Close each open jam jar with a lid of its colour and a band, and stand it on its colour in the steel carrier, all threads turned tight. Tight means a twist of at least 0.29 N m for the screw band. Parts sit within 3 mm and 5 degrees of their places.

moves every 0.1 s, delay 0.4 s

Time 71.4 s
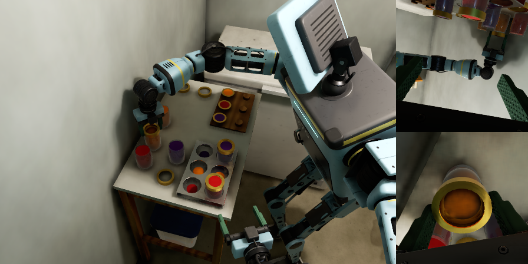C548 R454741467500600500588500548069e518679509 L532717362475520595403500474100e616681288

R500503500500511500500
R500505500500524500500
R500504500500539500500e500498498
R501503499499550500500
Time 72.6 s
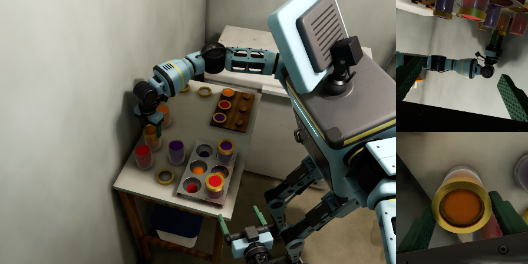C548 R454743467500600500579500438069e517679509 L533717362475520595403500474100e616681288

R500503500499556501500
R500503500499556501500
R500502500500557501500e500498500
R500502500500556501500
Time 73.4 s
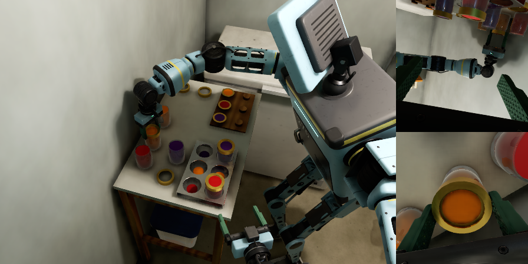C548 R454743467500600500429500429069e517678509 L533717362475520595403500474100e616681288

R499501500500532501500
R499501500500512501500
hold
hold
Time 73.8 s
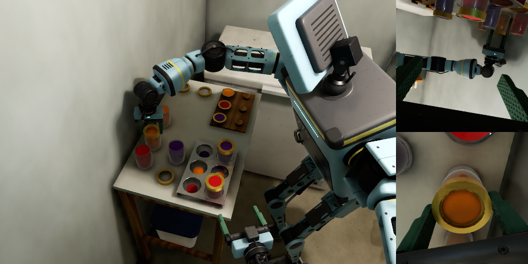C548 R454744467500600500400500506069e517677509 L533717362475520595403500474100e616681288

R499488500501491500500
R500475499501480500500
R502466497500464500500
R504465497500450500500
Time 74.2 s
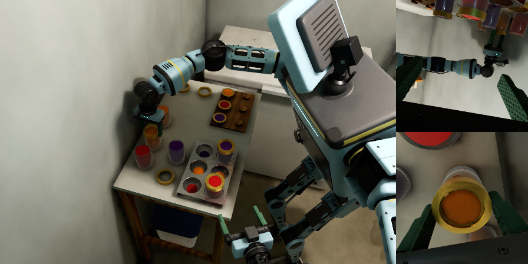C548 R454744467500600499406500535069e518676509 L533717362475520595403500474100e616681288

R506467495500444500500e502484504
R509469493500444499500e502483502
R513471491501444499500e502488503
R514472488500444500500e503488504
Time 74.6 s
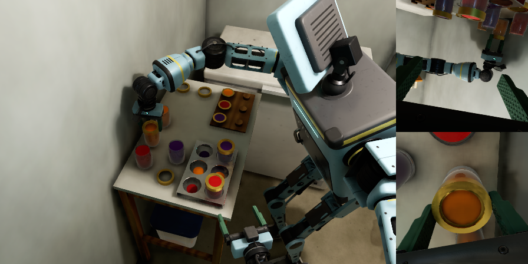C548 R455735467500600500400500506069e518673509 L532717362475520595403500474100e616681288

R517477487500443499500e502491503
R518478486500443499500e503490503
R520481485500444500500e502492503
R521482484500444500500e501493501
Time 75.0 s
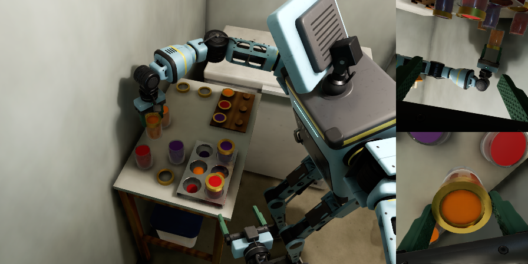C548 R459722464500600500430500429069e519667511 L532717362475520595403500474100e616681288

R522486483501443499500e501494499
R523487481501443499500e501495498
R524488481500443500500e500496498
R524489481500444500500e500498498 L499500502
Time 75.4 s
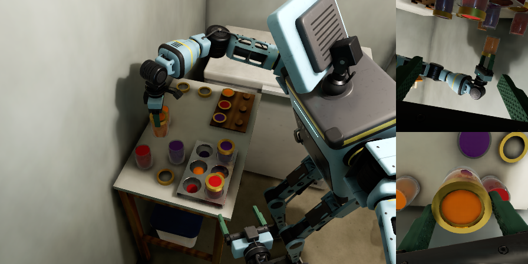C548 R466713458500600500508500400069e520663513 L532717362475520595403500474100e616681288

R525492482500443499500e499499496 L495501516
R525493481500443499500e499499495 L490500531500499500500
R524493481500444500500e499499494 L485500544
R525495481501443500500e498501492 L482501553500499500500
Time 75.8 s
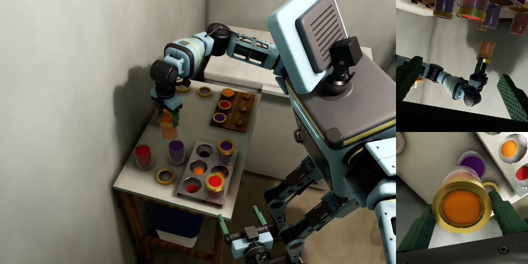C548 R476707450500600500581500441069e520661512 L532717362475520595403500474100e616681288

R525496481501443500500e498502492 L480501556500498500500
R525497481500443500500e498500491 L480501556
R525496481500444500500e498501490 L481500555500498500500
R525498481500443499500e497503487 L481501556
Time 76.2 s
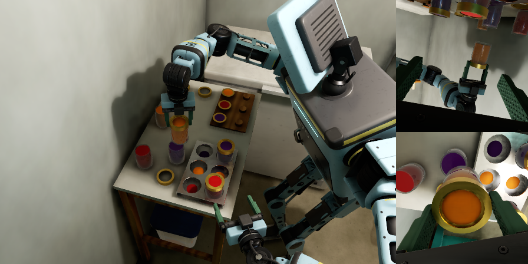C548 R487705442500600500598500522069e520661511 L528717374474520595404500474100e608681289

R525499481500443499500e497503486 L481500556500498500500
R525501481500444500500e497504485 L482501556
R524500482500447500500e498502486 L486499547
R522499483500452500500e498503486 L489499536
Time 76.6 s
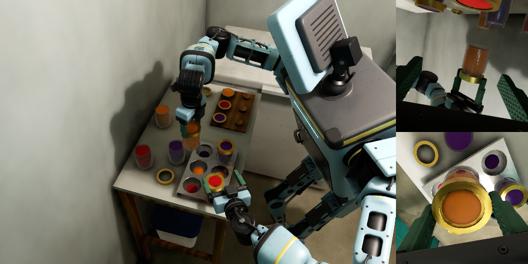C548 R498704434500600500547500588069e519661506 L519718398472520594404500472100e589684297

R513500490500471500500e499502493 L494500518
L498500506
R500498500500499500500
hold
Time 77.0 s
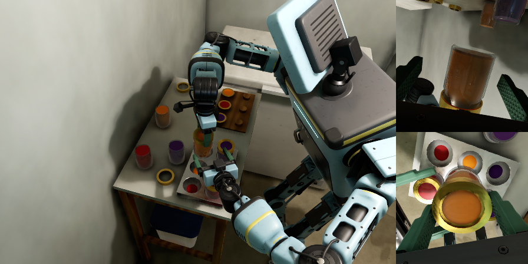C548 R509704426500600500465500594069e518663500 L512717421471520594404500471100e572687310

hold
R500499500 L500499500500500500463
R500499500500501500500
hold
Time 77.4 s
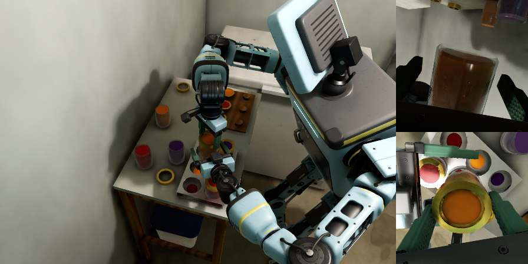C548 R512704423500600500442500581069e518663498 L510718426471520594405500470100e568687313

hold
hold
R501499500500504500500 L500500499
R501499500500522500500
